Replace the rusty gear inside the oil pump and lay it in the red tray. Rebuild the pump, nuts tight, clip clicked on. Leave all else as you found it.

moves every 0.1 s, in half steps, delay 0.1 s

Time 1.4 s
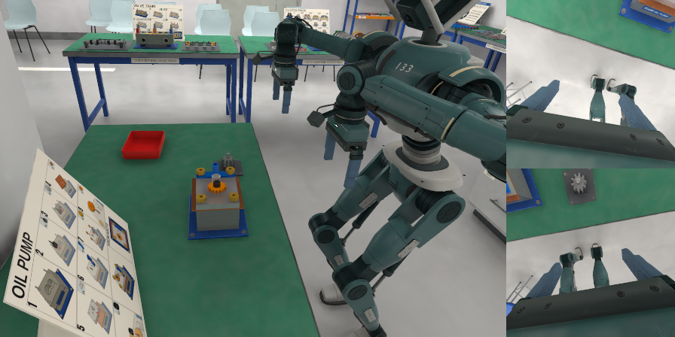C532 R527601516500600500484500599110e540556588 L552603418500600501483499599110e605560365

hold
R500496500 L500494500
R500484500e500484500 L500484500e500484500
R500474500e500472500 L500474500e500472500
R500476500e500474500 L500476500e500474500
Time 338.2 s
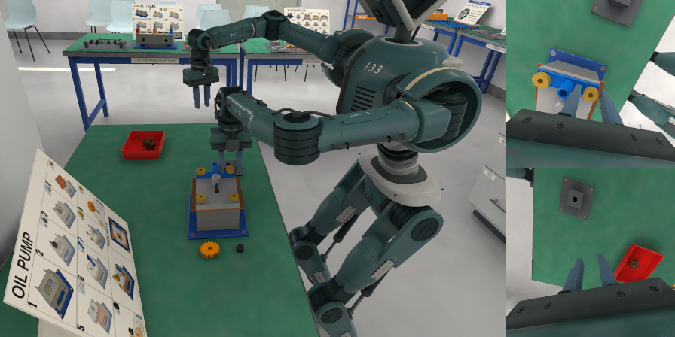C532 R462610532500600500419500441027e521551576 L489632461500600500588500548034e522571393

L500500500502390499500
L500500500500390500500e500502500
L500500500500388500500
L501500502502390499500
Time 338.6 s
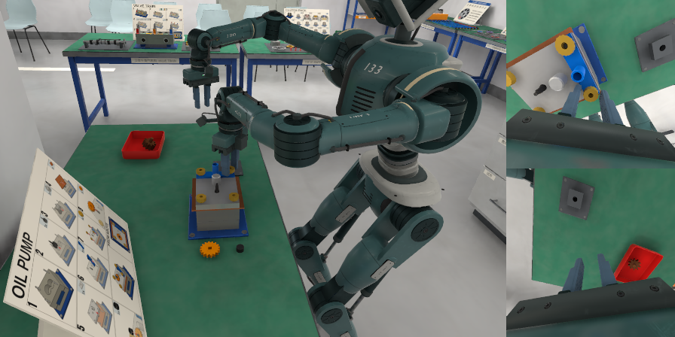C532 R462610532500600500419500441027e521551576 L489632461500600500533500594034e522571393

L500500500502388499500e502506499
L500500500502390499500
L500500500500388500500
L500500500500388500500e500502500
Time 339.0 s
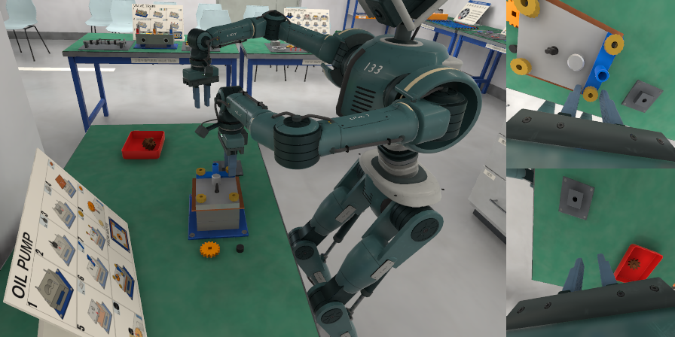C532 R462610532500600500419500441027e521550576 L489632461500600500453500588034e523573393

L500500500502390499500
L500500500502398499500
L500500500500436500500
L500500500500476500500
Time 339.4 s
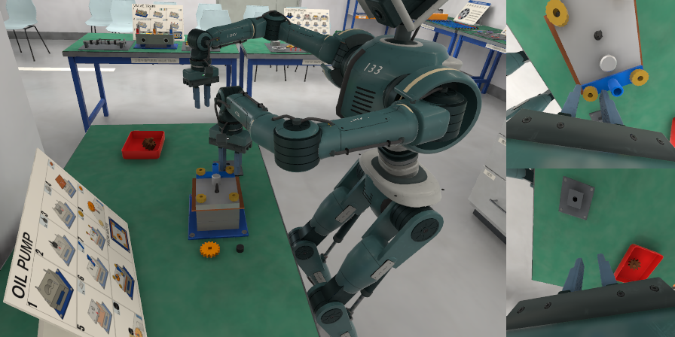C532 R462610532500600500419500441027e521551576 L489632461500600500405500530034e523574393

hold
hold
L500500500500500500466
hold
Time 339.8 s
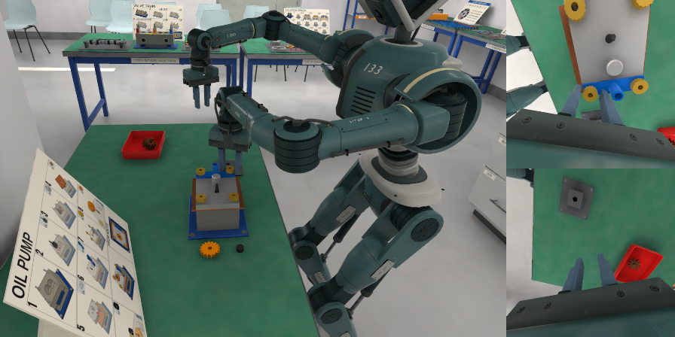C532 R462610532500600500419500441027e521551576 L489632461500600500403500526034e523574393

hold
hold
hold
hold
L500500500500526500500
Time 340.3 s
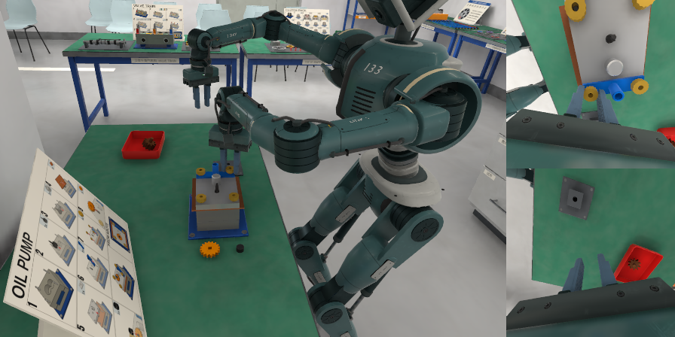C532 R462610532500600500419500441027e521551576 L489632461500600500403500526024e523574393

L500500500500570500500e498492501
L500500500498600501500
L500500500498608501500
L500500500498612501500e498492501
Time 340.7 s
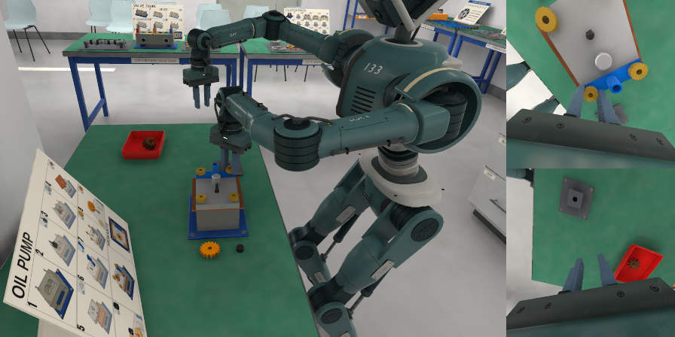C532 R462610532500600500419500441027e521551576 L489632461500600500431500572024e522573393

L500500500500612500500
L500500500500612500500
L500500500498610501500e498490501
L500500500498612501500
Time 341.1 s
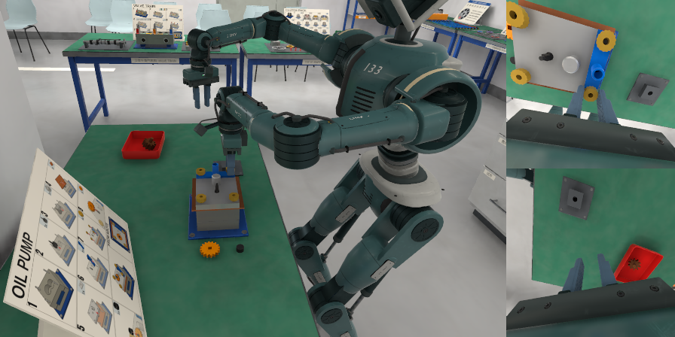C532 R462610532500600500419500441027e521551576 L489632461500600500507500600024e522572393

L500500500500612500500
L500500500500612500500
L500500500498610501500e500494500
L500500500498610501500
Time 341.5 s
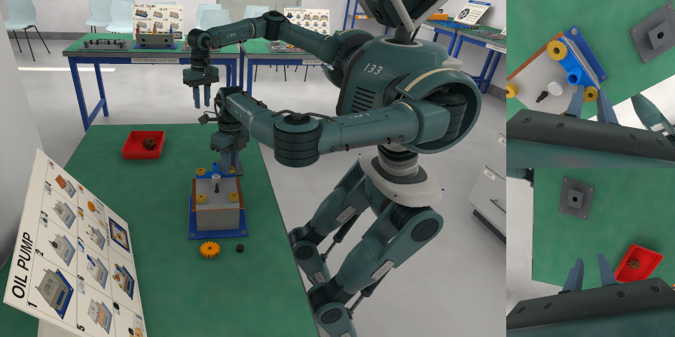C532 R462610532500600500419500441027e521551576 L489632461501600500585499553024e522571394

L500500500500612503500
L500500500500612503500e500492497
L500500500500612503500
L500500500498612501500
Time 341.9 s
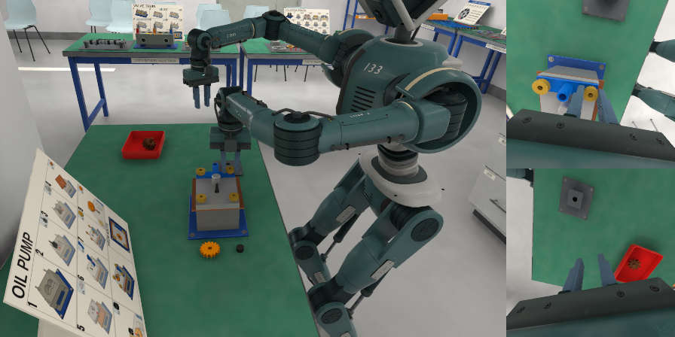C532 R462610532500600500419500441027e521551576 L489632461501600500599500484024e522570393

L500500500498612501500e500494500
L500500500500612503500
L500500500501610502500
L500500500500612500500
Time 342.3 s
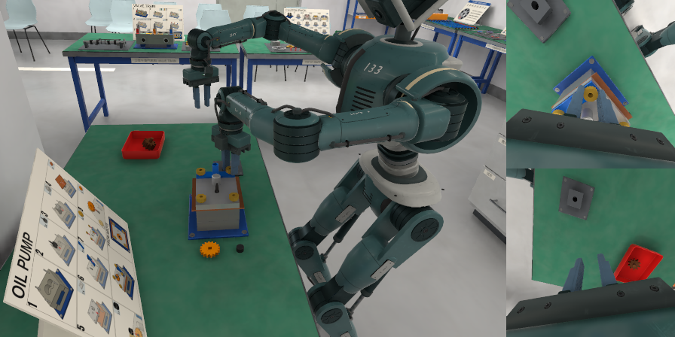C532 R462610532500600500419500441027e521551576 L489632461500600500554500416024e522569394

L500500500500610500500e500496500
L500500500500612500500
L500500500501612502500
L500500500501588502500e498496501
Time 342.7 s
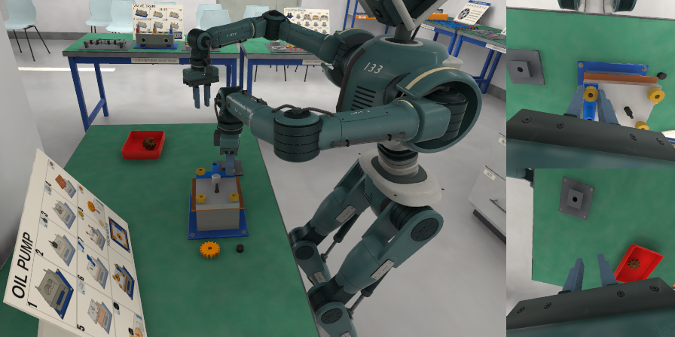C532 R462610532500600500419500441027e521550576 L489632461501600500474500403024e522569394

L500500500500542500500
hold
hold
hold
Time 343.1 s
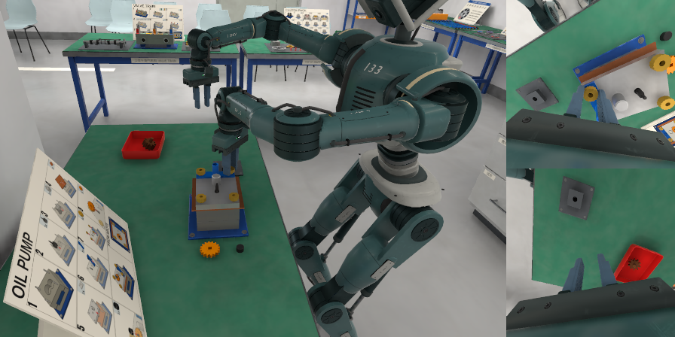C532 R462610532500600500419500441027e521551576 L489632461500600500447500415024e522568394

L500500500500500500510
hold
hold
hold
L500500500500474500500
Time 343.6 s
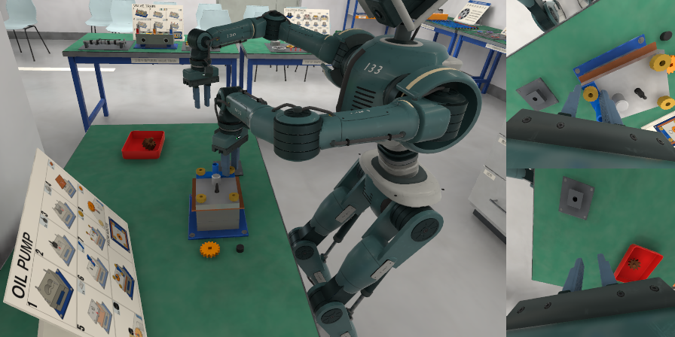C532 R462610532500600500419500441027e521551576 L489632461500600500447500415034e522569394

L500500500500430500500
L500500500500400500500e500502500
L500500500500392500500
L500500500500390500500e500500500
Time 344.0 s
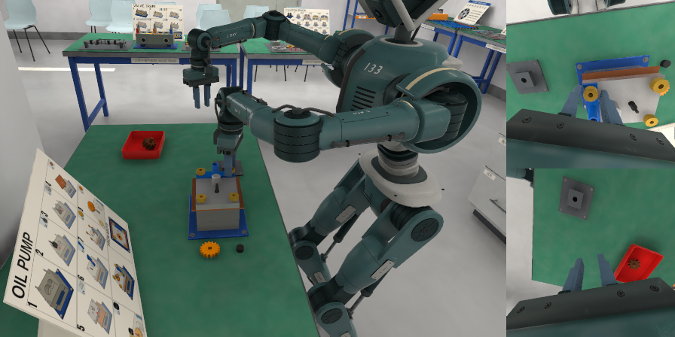C532 R462610532500600500419500441027e521550576 L489632461500600500499500400034e522569393

L500502500502388499500
L500500500502388499500
L500500500502390499500e500500500
L500500500500388500500
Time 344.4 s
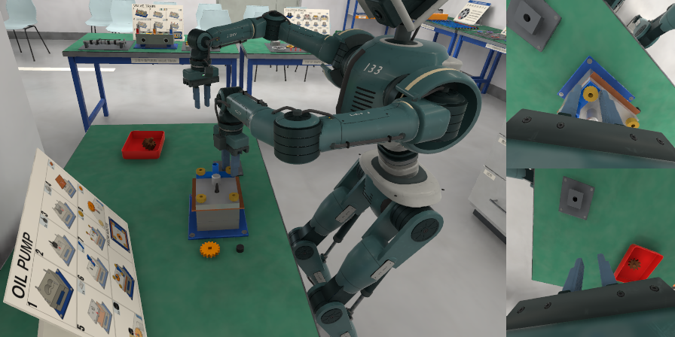C532 R462610532500600500419500441027e521551576 L489633461500600501573500432034e522570393

L500500500499388498500
L500500500500390497500e498502504
L500500500502388499500
L500500500500390500500
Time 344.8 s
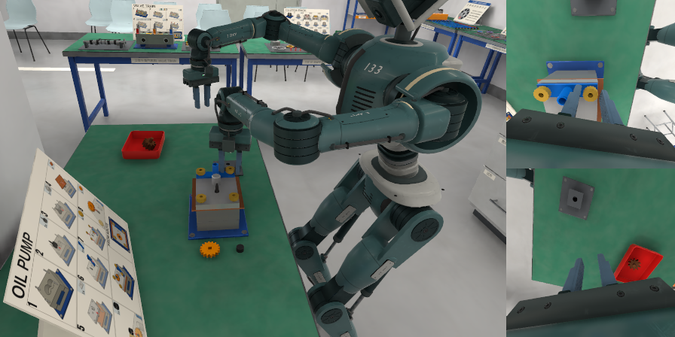C532 R462610532500600500419500441027e521551576 L489633461500600500600500508034e522570393

L500500500500388500500
L500500500500390500500e500498500
L500500500502388499500
L500500500502390499500
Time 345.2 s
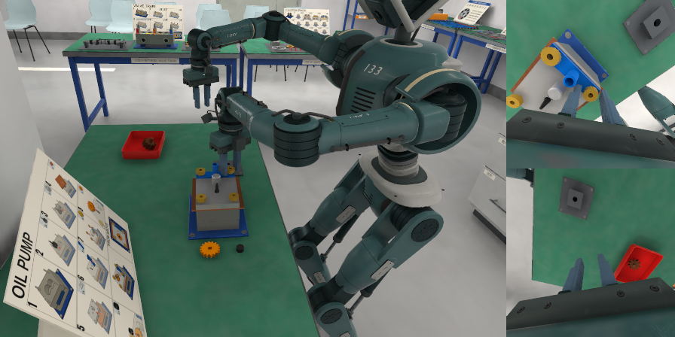C532 R462610532500600500419500441027e521551576 L489632461500600500552500585034e522571393

L500500500500388500500
L500500500500388500500e500502500
L501500502502388499500
L500500500502390499500
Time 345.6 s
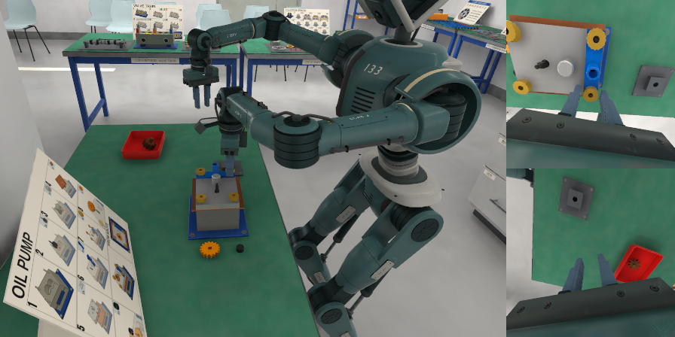C532 R462610532500600500419500441027e521551576 L489633461500600500481500598034e522572393

L499500498500390500500
L499500498500390500500e500500500
L501500502502390499500
L500500500502412499500
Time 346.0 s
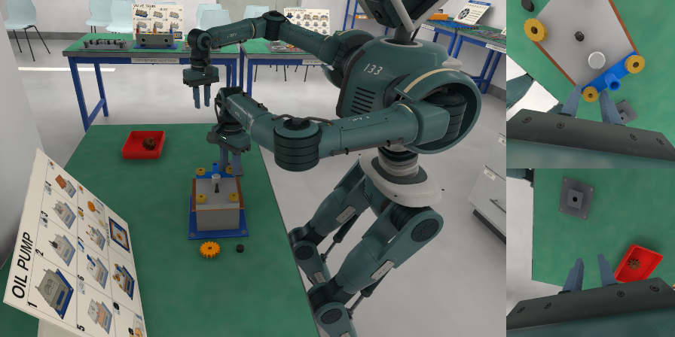C532 R462610532500600500419500441027e521551576 L489632461500600500415500553034e522573393

L500500500500458500500
hold
hold
hold
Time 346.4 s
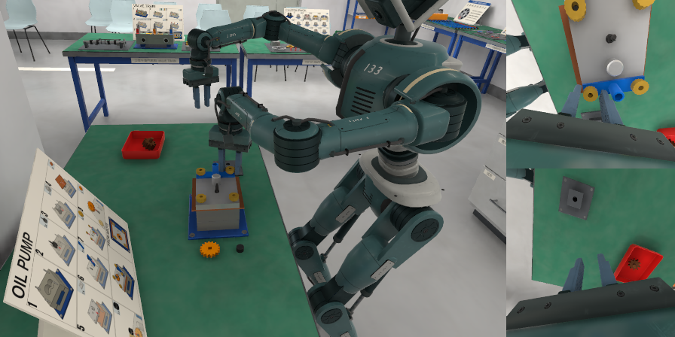C532 R462610532500600500419500441027e521551576 L489632461500600500403500526034e523574393

L500500500500500500466
hold
hold
hold
hold
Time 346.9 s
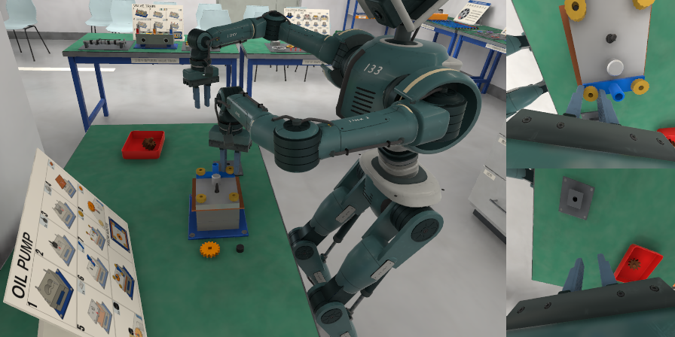C532 R462610532500600500419500441027e521551576 L489632461500600500403500526025e523574393

hold
L500500500500526500500
L500500500500570500500
L500500500500600500500e498490501
L500500500498610501500
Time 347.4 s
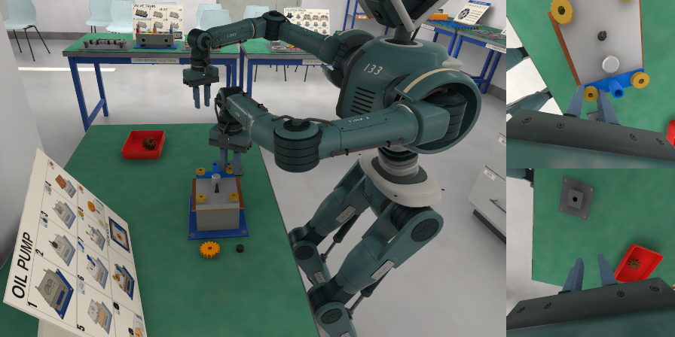C532 R462610532500600500419500441027e521551576 L489632461500600500418500557025e522573393

L500500500498610501500
L500500500498612501500
L500500500500612500500e498492501
L500500500500610500500
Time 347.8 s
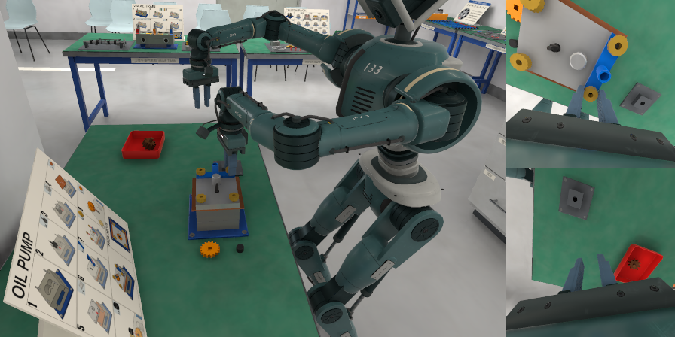C532 R462610532500600500419500441027e521551576 L489632461500600500487500599025e522572393

L500500500498610501500
L500500500500610503500e498492501
L500500500500612500500
L500500500498612501500
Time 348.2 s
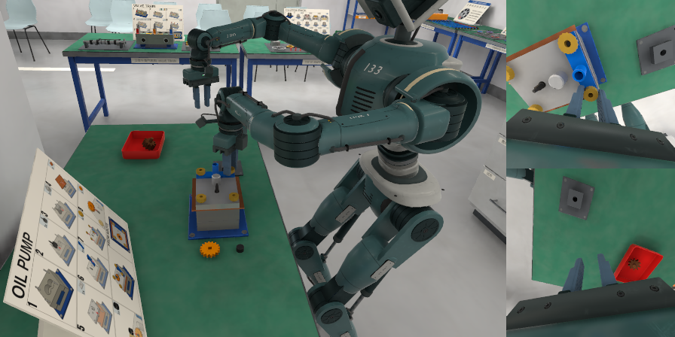C532 R462610532500600500419500441027e521551576 L489633461500600500572500570025e522571393

L500500500498610501500
L500500500498610501500e500494500
L500500500498612501500
L500500500500612503500
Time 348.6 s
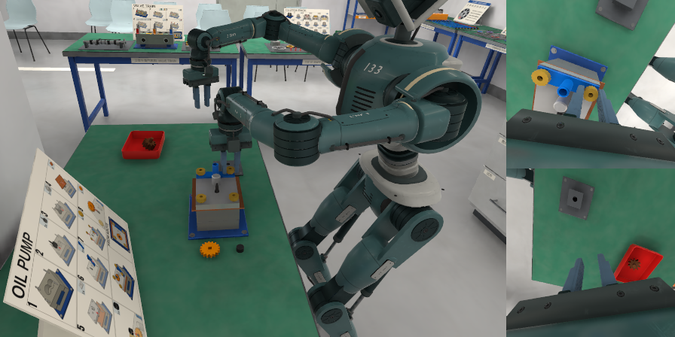C532 R462610532500600500419500441027e521550576 L489633461501600500600499494025e522570394

L500500500500612503500e500494497
L500500500500610503500
L500500500500612503500
L500500500500612503500e498492501
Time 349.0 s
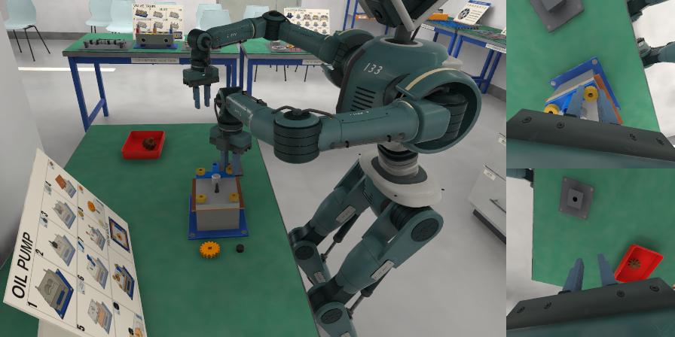C532 R462610532500600500419500441027e521551576 L489633461501600500570500429025e522570394

L500500500501610502500
L500500500501610502500
L500500500501610502500
L500500500501612502500e500498500
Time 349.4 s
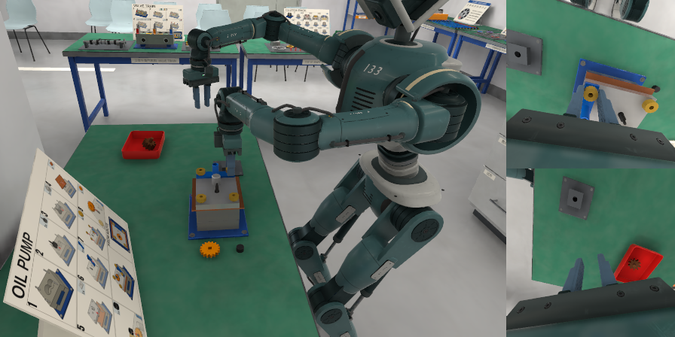C532 R462610532500600500419500441027e521551576 L489633461500600500495500400025e522569394

L500500500500588500500
L500500500500542500500
hold
hold
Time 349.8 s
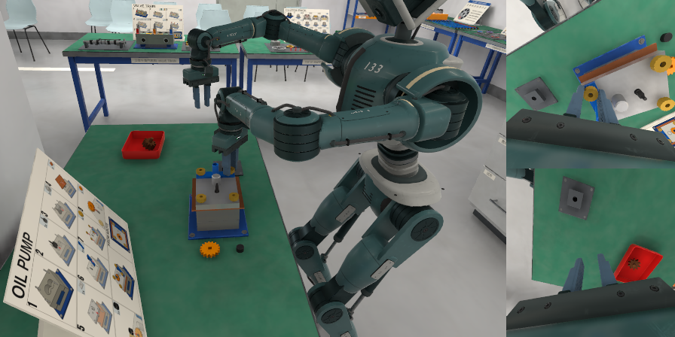C532 R462610532500600500419500441027e521550576 L489633461501600500447500415025e522569394

hold
L500500500501500502510
hold
L500500500500500500500
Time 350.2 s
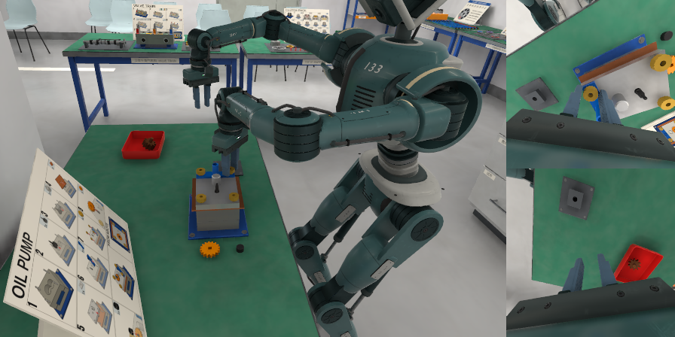C532 R462610532500600500419500441027e521550576 L489633461500600501447500415035e522569393

hold
L500500500500474500500
L500500500500430500500
L500500500500400500500e500500500
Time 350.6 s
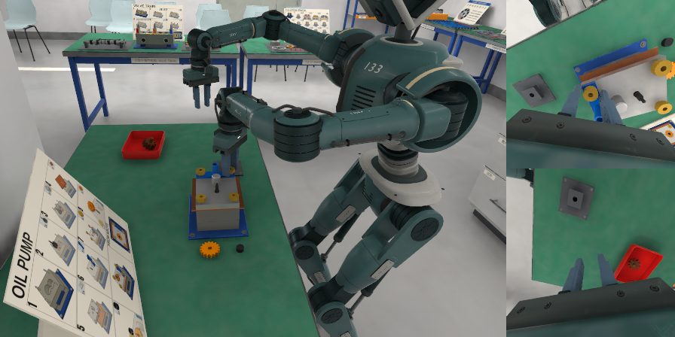C532 R462610532500600500419500441027e521550576 L489633461500600500479500402035e522569393

L500500500502392499500
L500500500502388499500e498496501
L500500500499390498500
L500500500499388498500
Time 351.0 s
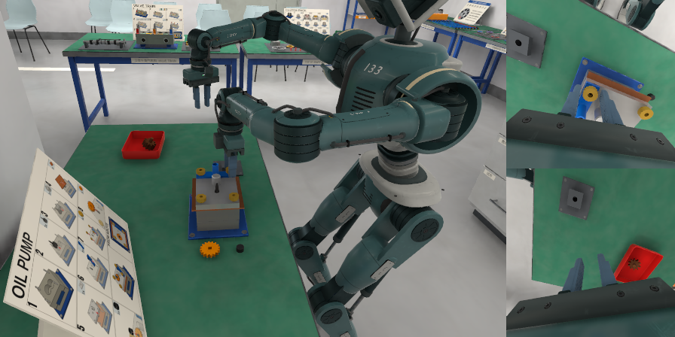C532 R462610532500600500419500441027e521551577 L489633461500600500549500413035e522569394

L500500500502388499500
L499500498500388500500
L500500500500388500500e500496500
L501500502500388500500
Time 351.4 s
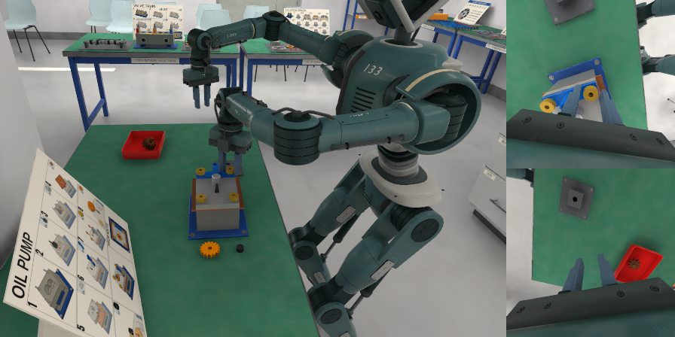C532 R462610532500600500419500441027e521551576 L489633461500600500598500478035e522570394

L500500500502390499500
L500500500502390499500
L500500500500390500500
L500500500500388500500e500498500
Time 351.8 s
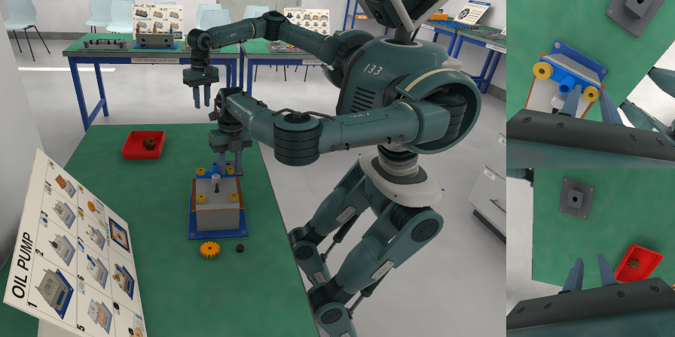C532 R462610532500600500419500441027e521551576 L489633461500600500582500557035e522571393

L500500500502388499500
L500500500502388499500
L500500500502390499500
L500500500500390500500e500500500
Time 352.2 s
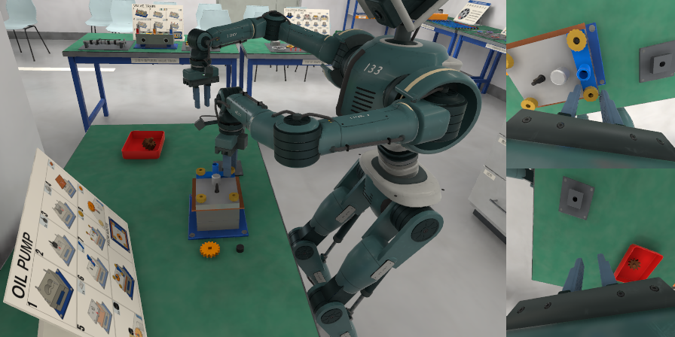C532 R462610532500600500419500441027e521551576 L489633461500600500513500599035e522572393

L500500500500390500500
L500500500502390499500
L500500500502390499500
L500500500500388500500e502504499
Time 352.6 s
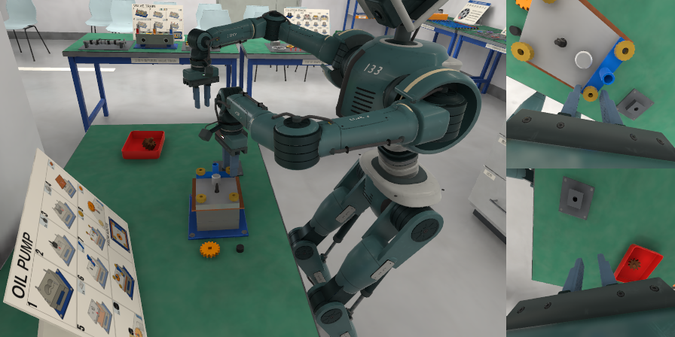C532 R462610532500600500419500441027e521551576 L489633461500600500436500577035e522573393

L501500502500388500500
L500500500502414499500
L500500500502458499500
hold
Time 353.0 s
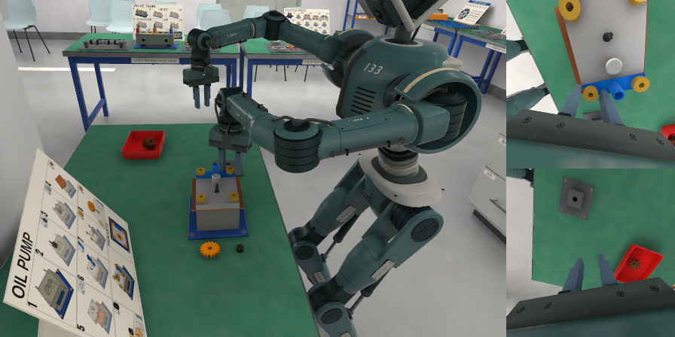C532 R462610532500600500419500441027e521551576 L489633461500600501403500526035e523574393

hold
L500500500500502500465
hold
hold
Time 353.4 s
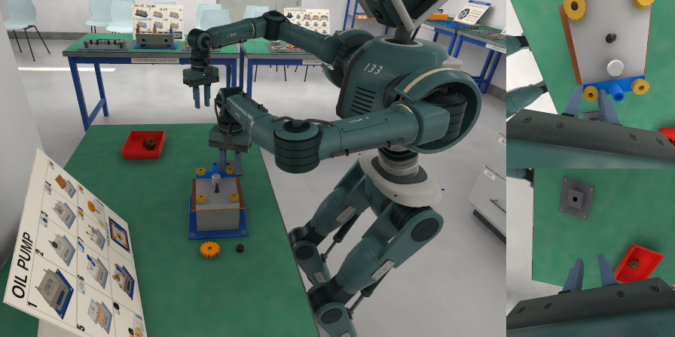C532 R462610532500600500419500441027e521551576 L489633461500600501404500526024e523574393

hold
L500500500500506500500
L500500500498544501500e498492501
L500500500498586501500
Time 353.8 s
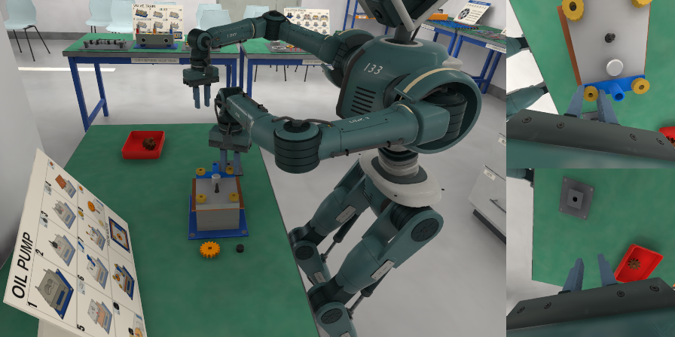C532 R462610532500600500419500441027e521551576 L489633461500600500408500539024e523574393

L500500500498606501500
L500500500498608501500e498490501
L500500500498610501500
L500500500500608500500
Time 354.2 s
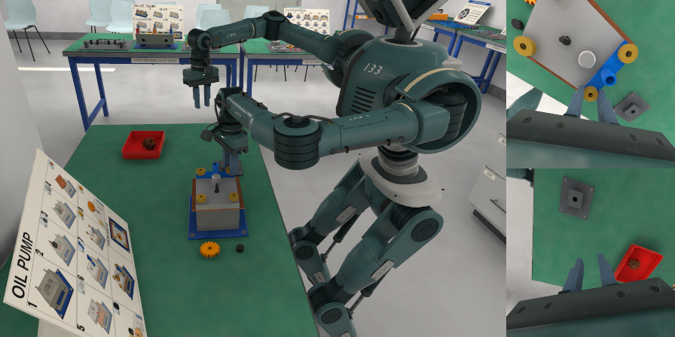C532 R462610532500600500419500441027e521551576 L489633461500600500464500593024e522572393

L500500500500610500500
L500500500498610501500e498490501
L500500500498610501500
L500500500498608501500
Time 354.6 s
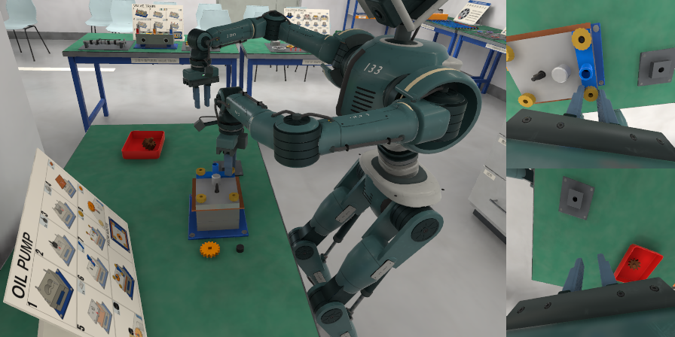C532 R462610532500600500419500441027e521551576 L489633461500600500544500590024e522571393

L500500500498608501500
L500500500498610501500e500494500
L500500500500610503500
L500500500500610503500
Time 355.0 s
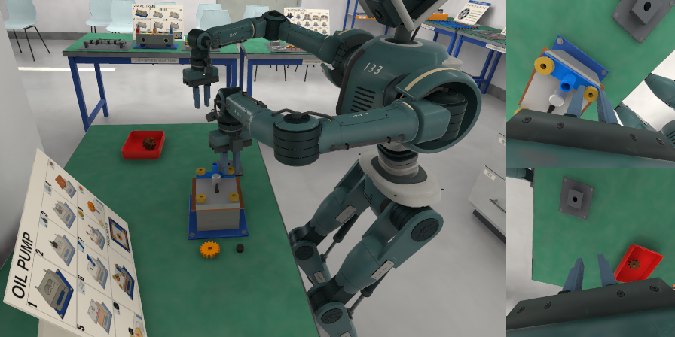C532 R462610532500600500419500441027e521550576 L489633461501600500595499530024e522571393

L500500500500610503500e498494501
L500500500498610501500
L500500500500610503500
L500500500500608503500e498492501
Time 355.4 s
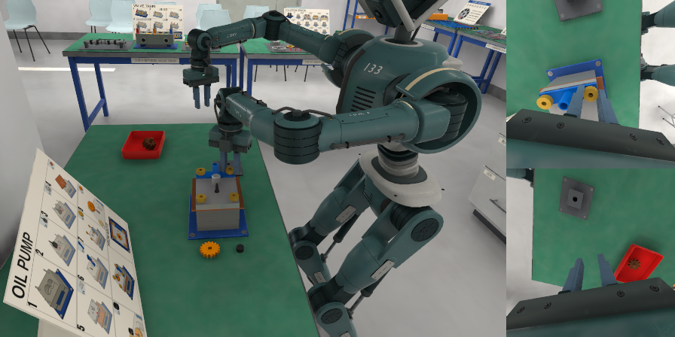C532 R462610532500600500419500441027e521551576 L489633461501600500587500450024e522570394

L500500500500608503500
L500500500500610503500
L500500500501610502500
L500500500500610500500e500494500
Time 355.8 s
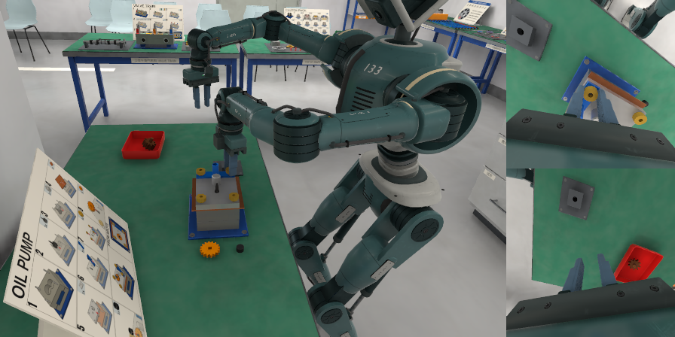C532 R462610532500600500419500441027e521551576 L489633461500600500524500403024e522570394

L500500500500610500500
L500500500500612503500
L500502500501612502500
L500502500500604500500e500498500
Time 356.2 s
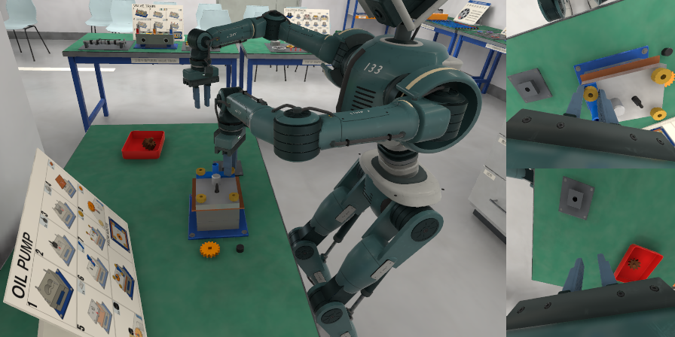C532 R462610532500600500419500441027e521551576 L489633461500600500438500421025e522569393

L500502500500566500500
L500500500500526500500
hold
hold
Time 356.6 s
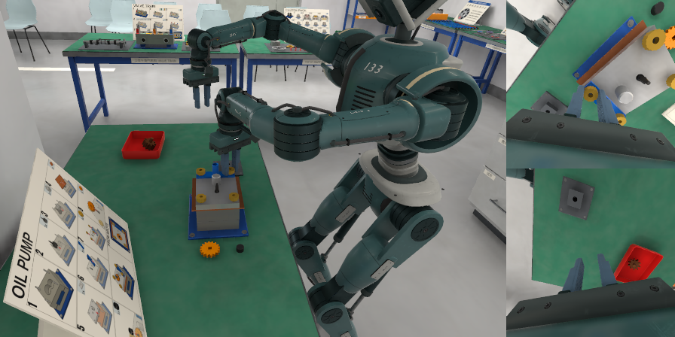C532 R462610532500600500419500441027e521550576 L489633461500600500424500435024e522569394

L500500500500500500540
hold
hold
hold
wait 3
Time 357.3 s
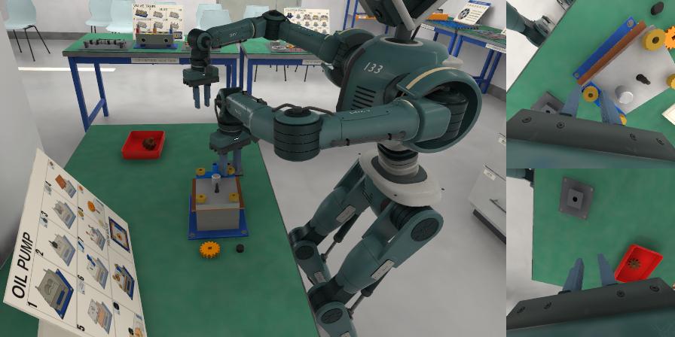C532 R462610532500600500419500441027e521550576 L489633461500600500424500435042e522569394

hold
hold
hold
L500498500
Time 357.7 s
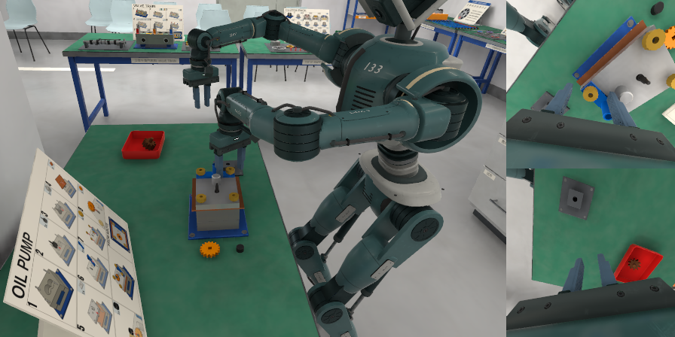C532 R462610532500600500419500441027e521550576 L489633461500600500424500435064e522569394

L500486500
L500470500
L499444498
L499424496500494500500
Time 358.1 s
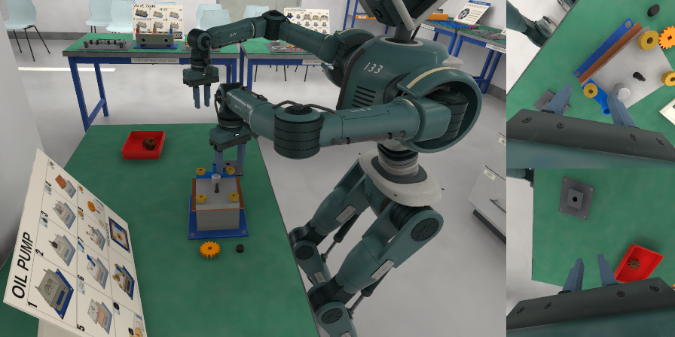C532 R462610532500600500419500441027e521550576 L489626461500600500424500435064e522566393

L496426483500474500500e505460485
L494446465500452500500e511464472
L490478445502426499500e514480461
L488504431502406499500
